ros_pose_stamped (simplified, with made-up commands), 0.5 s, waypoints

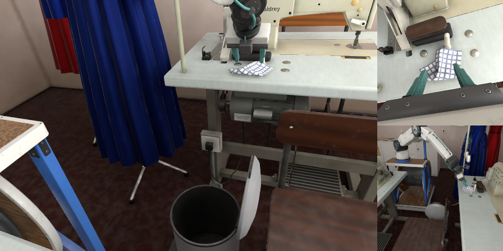R 696 718 812, 0 56 -83, 100 0 0, 64. Camera 792 -33 1085, -33 76 -56, 94 33 -9
pose: {position: {x: 0.6957, y: 0.7178, z: 0.8118}, orientation: {x: -0.677, y: -0.675, z: -0.206, w: 0.207}}
gripper: {position: 0.0637}

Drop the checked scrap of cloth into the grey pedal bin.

pose: {position: {x: 0.6968, y: 0.7302, z: 0.7757}, orientation: {x: -0.677, y: -0.675, z: -0.206, w: 0.207}}
gripper: {position: 0.0397}
